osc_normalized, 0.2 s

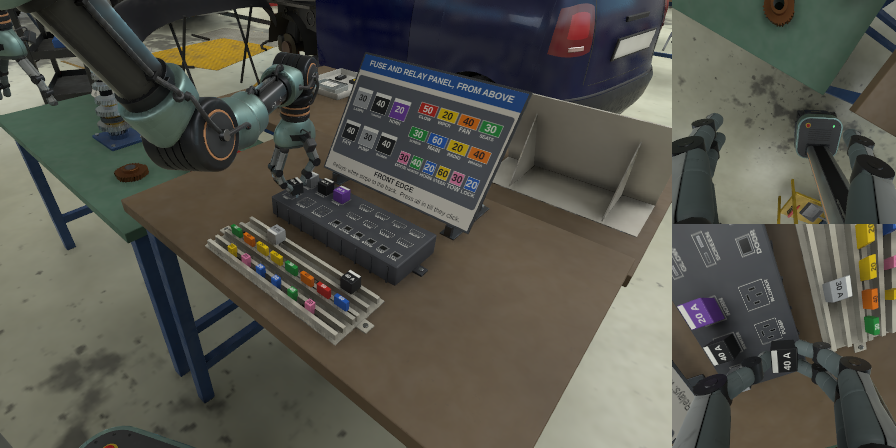R 532 -306 960, -4 3 -100, -75 66 5, 21, tips 0 -19 144, 12 19 146, -12 19 146. L 515 360 1084, 0 0 -100, 0 -100 0, 126, tips 0 75 145, 12 -74 147, -12 -74 147. Base. Camera -226 -625 1442, 78 23 -59, 29 -96 1

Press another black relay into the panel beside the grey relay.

[0.106, 0.087, -0.017, 0.003, 0.005, 0.296, 0.89, 0.000, 0.000, 0.000, 0.000, 0.000, 0.000, 0.000, 0.000, 0.000, 0.000, 0.000, 0.000, 0.000, 0.000, 0.000, -1.00, 0.000, 0.000, 0.000, 0.000, 0.000, 0.000, 0.000, 0.000, 0.000, 0.000, 0.000, 0.000]
